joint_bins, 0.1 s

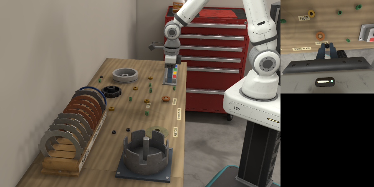R joints 58 14 128 1 37 0, 273 -333 98, 1 0 -100, -85 -53 -1, 14. Torso joints 502. Base. Camera 1360 407 666, -69 -58 -44, -64 76 0

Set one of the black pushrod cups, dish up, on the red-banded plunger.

139 129 126 128 129 116 0 128 128 128 128
